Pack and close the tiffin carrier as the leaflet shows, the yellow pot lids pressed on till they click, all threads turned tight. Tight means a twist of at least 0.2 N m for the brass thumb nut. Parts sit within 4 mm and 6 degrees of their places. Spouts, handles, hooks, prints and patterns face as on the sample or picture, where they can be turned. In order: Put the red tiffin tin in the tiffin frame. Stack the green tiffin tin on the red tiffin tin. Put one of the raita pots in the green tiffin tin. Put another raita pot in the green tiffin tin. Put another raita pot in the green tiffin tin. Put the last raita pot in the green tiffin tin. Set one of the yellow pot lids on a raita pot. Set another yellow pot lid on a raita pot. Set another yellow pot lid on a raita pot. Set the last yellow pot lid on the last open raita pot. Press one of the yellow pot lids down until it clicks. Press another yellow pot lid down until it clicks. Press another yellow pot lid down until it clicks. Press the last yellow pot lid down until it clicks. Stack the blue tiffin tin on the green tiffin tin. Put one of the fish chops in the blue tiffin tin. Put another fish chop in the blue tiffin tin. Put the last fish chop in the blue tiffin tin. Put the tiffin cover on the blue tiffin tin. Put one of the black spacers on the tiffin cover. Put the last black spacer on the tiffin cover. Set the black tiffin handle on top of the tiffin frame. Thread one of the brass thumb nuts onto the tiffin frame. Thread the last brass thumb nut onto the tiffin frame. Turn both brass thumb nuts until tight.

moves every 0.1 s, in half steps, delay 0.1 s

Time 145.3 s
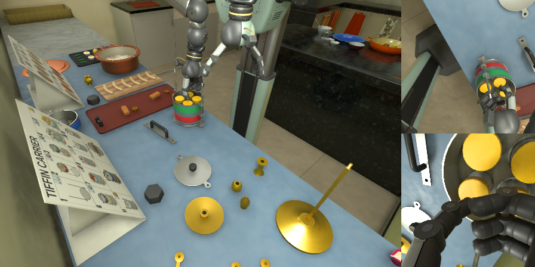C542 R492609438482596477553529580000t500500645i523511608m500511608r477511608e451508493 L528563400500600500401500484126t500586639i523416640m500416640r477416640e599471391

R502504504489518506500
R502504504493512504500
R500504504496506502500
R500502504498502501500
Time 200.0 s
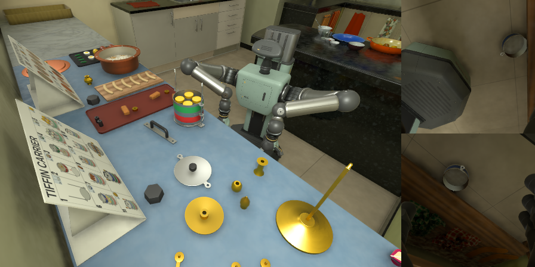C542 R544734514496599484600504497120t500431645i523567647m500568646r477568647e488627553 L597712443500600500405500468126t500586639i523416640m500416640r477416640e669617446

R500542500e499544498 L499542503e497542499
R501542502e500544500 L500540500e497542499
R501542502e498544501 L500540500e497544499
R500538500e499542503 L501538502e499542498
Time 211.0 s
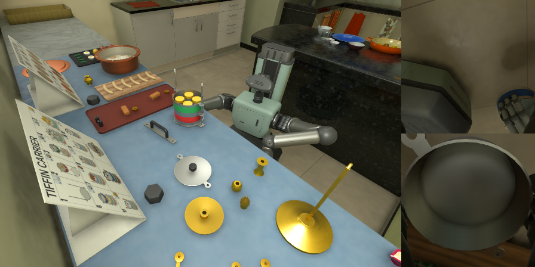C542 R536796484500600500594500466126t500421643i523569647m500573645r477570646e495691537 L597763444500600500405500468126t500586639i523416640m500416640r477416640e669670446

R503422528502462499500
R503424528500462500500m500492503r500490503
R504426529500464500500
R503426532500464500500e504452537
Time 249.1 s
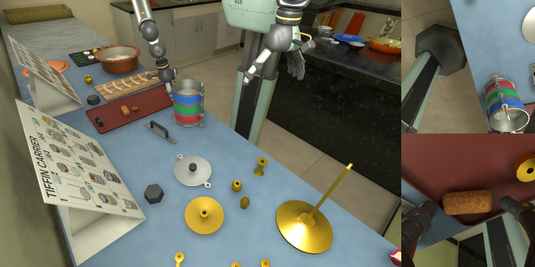C542 R469634484521598503487500599070t500455645i523603629m500543646r477602629e430521538 L555563390500600500406500467126t500585639i523416640m500416640r477416640e627470393

hold
hold
hold
Rt500504500m500496500
Rt500507500m500493500
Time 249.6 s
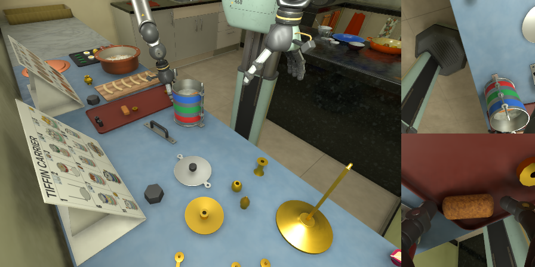C542 R469635484521598503487500599070t500455645i523603629m500543646r477602629e430522537 L555563390500600500406500467126t500586639i523416640m500416640r477416640e627470393

Rt500510500m500490500
Rt500504500m500498500
Rt500502500i500497502m500496500r500498502
Ri500496503r500496504
R501496502t500502500i500495504m500495500r500495504
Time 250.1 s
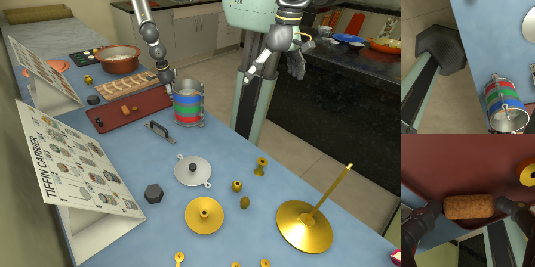C542 R469635484521598503487500599059t500461645i523602630m500538647r477602629e430522537 L555563390500600500406500467126t500586639i523416640m500416640r477416640e627470393

R501488502i500496504r500495504
R499474498500498500500t500503500i500496503r500497502
R495460491500496500500i500496503r500497502e498476496
R488452482500488500500i500499501r500497502e498470483
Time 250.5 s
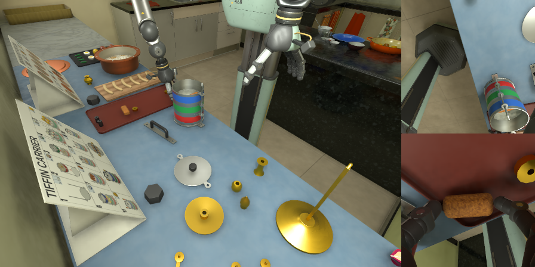C542 R469633483521598503487500599058t500461645i523597634m500537647r477597634e430521538 L555563390500600500406500467126t500586639i523416640m500416640r477416640e627470393

R481448469500476500500i500499501m500496499
R479450464500468500500 L503498501
R481454465500464500500i500500499
R485458467500462500500i500500499
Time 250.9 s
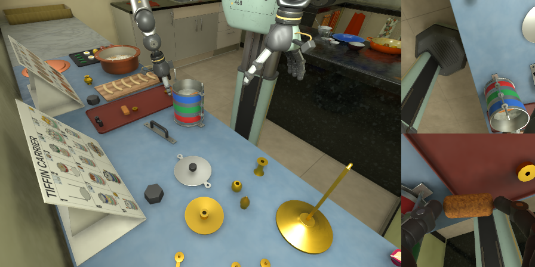C542 R465622477520598505471501596058t500461645i523595636m500537647r477594636e430514534 L555563390500600500406500467126t500586639i523416640m500416640r477416640e627471394

R488460468500462500500i500499500
R489460470500462500500
R490458469500464500500
R492458468500464500500
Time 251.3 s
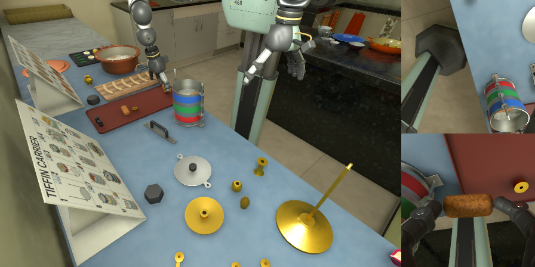C542 R461613470518598511445501583057t500461645i523594635m500536646r477594636e431509525 L555563390500600500406500467126t500585639i523416640m500416640r477416640e627470394

R492458468500462500500
R495458469500462500500
R497456470500464500500e518466452
R502456470500464500500e519464454
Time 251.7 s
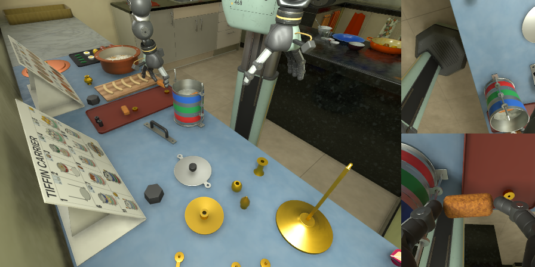C542 R459604463514598515424501565057t500461645i523594636m500536646r477594636e433502517 L555563390500600500406500467126t500585639i523416640m500416640r477416640e627470394

R505456470500462500500e525452453
R507456471500462500500e528446455
R507454471501464502500
R513456473500464500500
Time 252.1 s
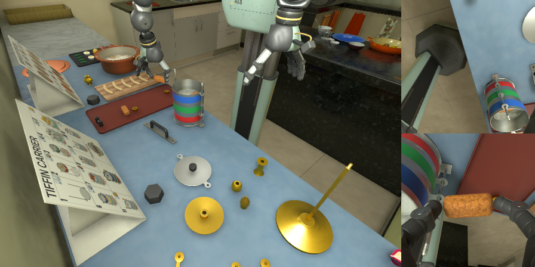C542 R460595456509598519409501541057t500461645i523594636m500536646r477594636e438492508 L555563390500600500406500467126t500586639i523416640m500416640r477416640e627470394

R518458474500462500500
R524458476500462500500e538450464
R527460479500464500500e539446468
R533462480500464500500
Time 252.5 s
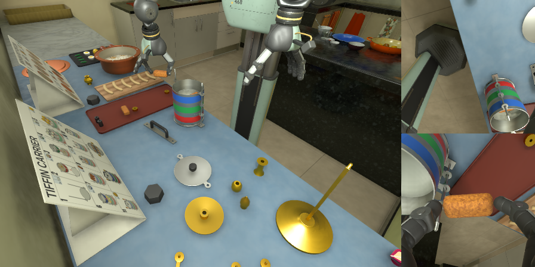C542 R464585449502598521400500510057t500461645i523594636m500536646r477594636e447480499 L555563390500600500406500467126t500586639i523416640m500416640r477416640e627470394

R539466484500462500500
R543470486499462498500
R546476489499464498500
R548484493500464500500
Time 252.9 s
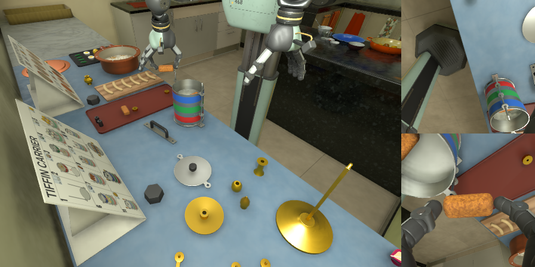C542 R471579446497598521401501484057t500461645i523594636m500536646r477594636e451476495 L556563390500600500406500467126t500585639i523416640m500416640r477416640e627470394

R552492495500462500500
R552502500500464500500
R551514502500464500500
R546526505499464498500
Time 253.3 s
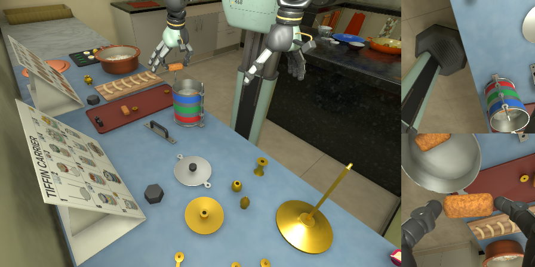C542 R482577444491598519409500458057t500461645i523594636m500536646r477594636e457472489 L556563390500600500406500467126t500586639i523416640m500416640r477416640e627470394

R537536505499464498500
R529544507499468498500
R520550508498476501500
R513546507500486500500
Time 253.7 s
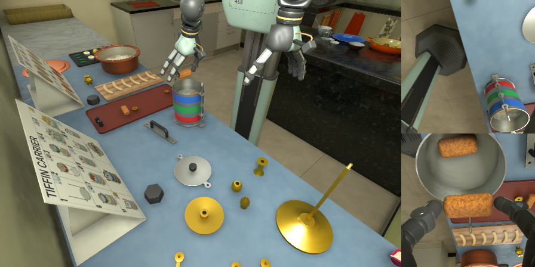C542 R490585445487598516424501435057t500461645i523594636m500536646r477594636e461475483 L556563390500600500406500467126t500586639i523416640m500416640r477416640e627470394

R506534503500494500500
R501518502
R499506503
hold
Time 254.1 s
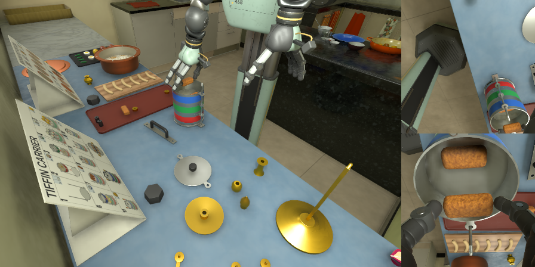C542 R492593445486598515429501430057t500461645i523594636m500536646r477594636e462480479 L556563390500600500406500467126t500585639i523416640m500416640r477416640e627470394

hold
R500498504
hold
R500498504
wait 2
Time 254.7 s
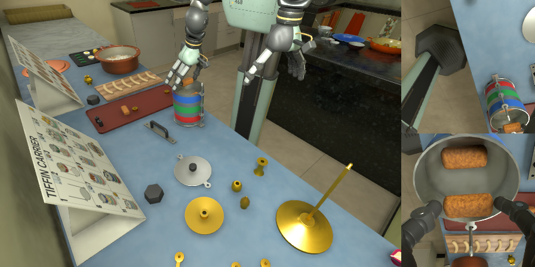C542 R492593445486598515429501430057t500461645i523594636m500536646r477594636e462480479 L556563390500600500406500467126t500585639i523416640m500416640r477416640e627470394

R494506510e499496503
R490514515e495504503
R484526520500498500500
R481538524
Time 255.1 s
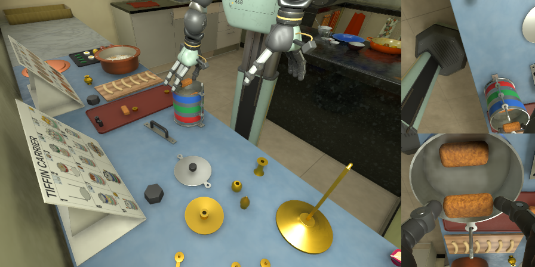C542 R491595447486598515429500430057t500461645i523594636m500536646r477594636e461480480 L556563390500600500406500467126t500585639i523416640m500416640r477416640e627470394

R484542520500498500500
R490536512
R497528506
R502518504
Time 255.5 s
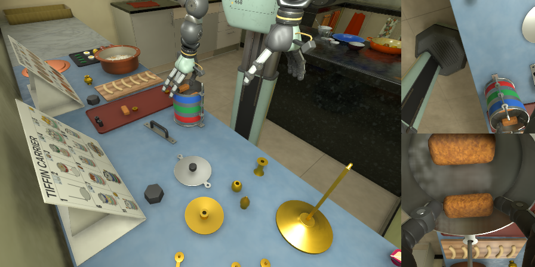C542 R488604450486598515430501429057t500461645i523594636m500536646r477594636e458485480 L556563390500600500406500467126t500586639i523416640m500416640r477416640e627470394

R502512504
R499508503
R499504503
hold
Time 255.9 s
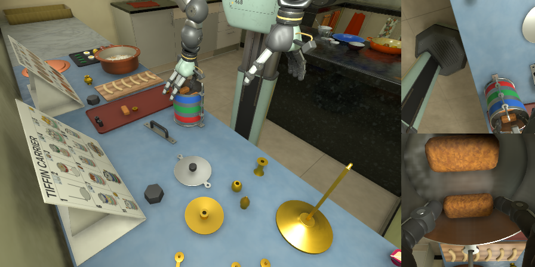C542 R488607450486598515430501429057t500461645i523594636m500536646r477594636e458488479 L556563390500600500406500467126t500586639i523416640m500416640r477416640e627470394

hold
Rm500498500
Rt500501500m500499500
Rt500499500m500501500
hold
Rt500498500m500501500
Rm500501500
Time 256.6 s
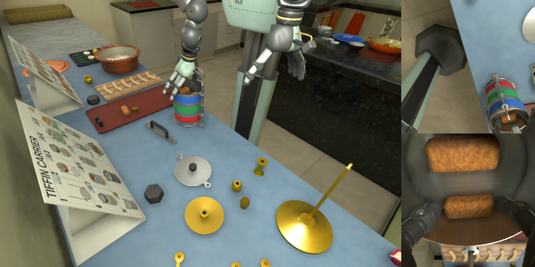C542 R488607450486598515430501429060t500460645i523594636m500538646r477594636e458488479 L556563390500600500406500467126t500585639i523416640m500416640r477416640e627470394

Rt500497500m500502500
Rt500498500
Ri500502499m500502500r500502499
Ri500505496r500505496
Ri500507495r500506495
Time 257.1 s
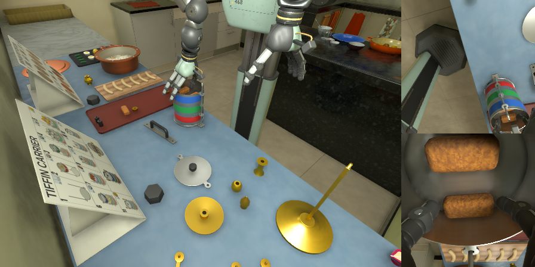C542 R488607450486598515430501429063t500458645i523594636m500539646r477594636e458488479 L556563390500600500406500467126t500585639i523416640m500416640r477416640e627470394

Ri500506495r500506495
Ri500505497
Rr500503498
R499490503
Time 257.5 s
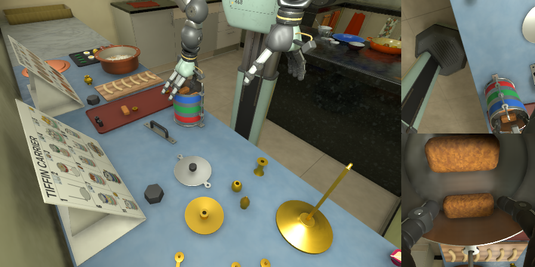C542 R488607450486598515430501429064t500458645i523601630m500540646r477601630e458488479 L556563390500600500406500467126t500585639i523416640m500416640r477416640e627470394

R499478503
R499458503498502501500
R495442503498506501500
R480430504496516500500
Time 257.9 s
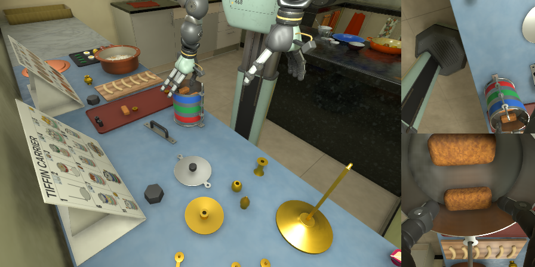C542 R488602450485598515429500429064t500458645i523602629m500540646r477603629e458485480 L556563390500600500406500467126t500586639i523416640m500416640r477416640e627470394

R464428505494528501500
R452440507492534502500
R443454508492536502500
R438466506494538501500
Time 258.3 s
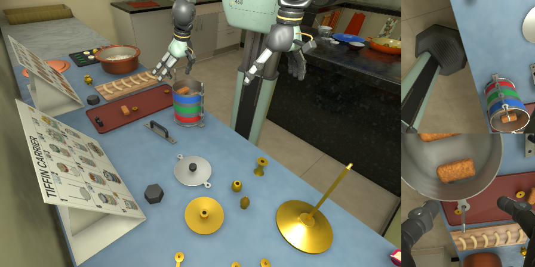C542 R481587450487598513418496444064t500458645i523602629m500540646r477602629e453476491 L556563390500600500406500467126t500585639i523416640m500416640r477416640e627470394

R435476505494538501500e478492544
R433484506493538504500
R433488506493536504500
R430496508494538501500
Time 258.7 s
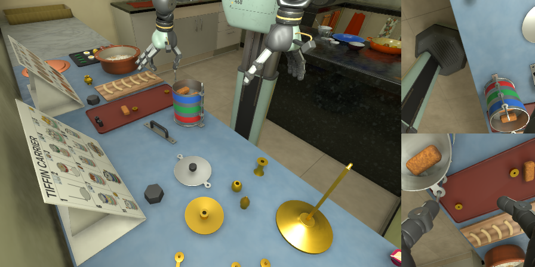C542 R465582451489599511404492473064t500458645i523602629m500540646r477602629e446475505 L556563390500600500406500467126t500585639i523416640m500416640r477416640e627470394

R430502508494538501500
R432510509494536501500
R431514507492538502500
R433518506494538501500
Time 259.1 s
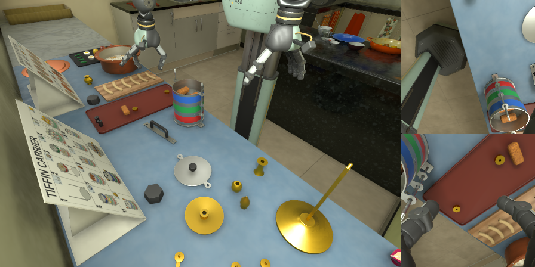C542 R451582452492599509400492498064t500458645i523602629m500540646r477602629e442478510 L556563390500600500406500467126t500585639i523416640m500416640r477416640e627470394

R436522507494538501500
R438526508494536501500
R440530507494536501500
R444538505496538500500e481548508
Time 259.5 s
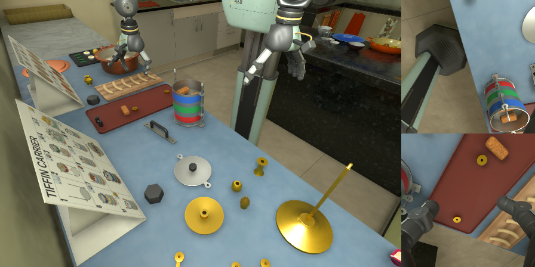C542 R437587453494600506404492527064t500458645i523602629m500540646r477602629e438483515 L555563390500600500406500467126t500585639i523416640m500416640r477416640e627470394

R446542506496538500500
R451546506496538500500
R457550505494536501500e488550499
R464554505496536500500e488558502
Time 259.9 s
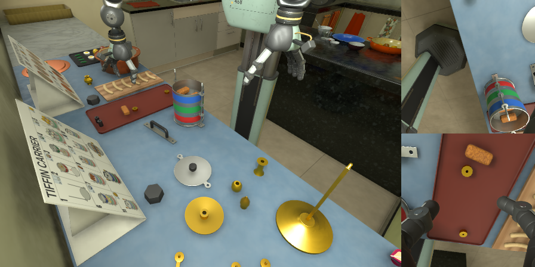C542 R423598454496600504418495557064t500458645i523602629m500540646r477602629e434496518 L555563390500600500406500467126t500586639i523416640m500416640r477416640e627470394

R467558506495538498500
R472562503495538498500
R479564502496536500500
R486562503497526499500
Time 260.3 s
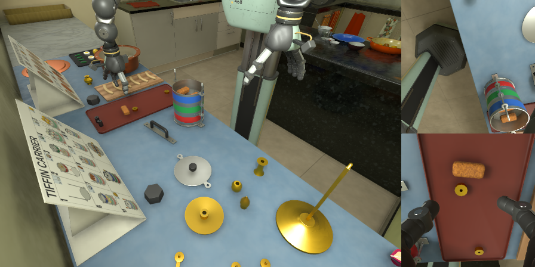C542 R417610454498600502435498576064t500458645i523602629m500540646r477602629e433504518 L555563390500600500406500467126t500585639i523416640m500416640r477416640e627470393

R493560504497518499500
R498546501498510501500
R501526502
R501510502
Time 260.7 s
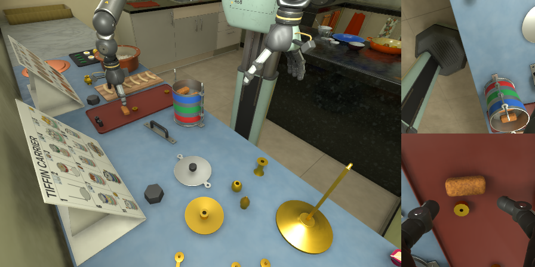C542 R414623454499600501447499585064t500458645i523602629m500540646r477602629e433512515 L555563390500600500406500467126t500585639i523416640m500416640r477416640e627470393

hold
hold
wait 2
R503498501
R504498500
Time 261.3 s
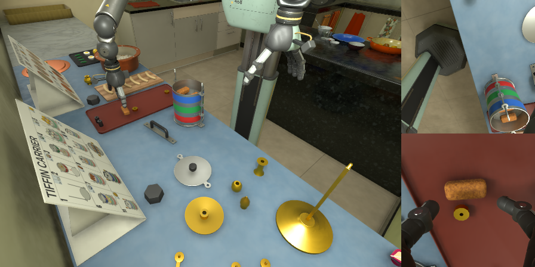C542 R414625454499600501447499585064t500458645i523602629m500540646r477602629e433513515 L555563390500600500406500467126t500586639i523416640m500416640r477416640e627470393

hold
hold
hold
R504510503t500497500m500504500
R505524502
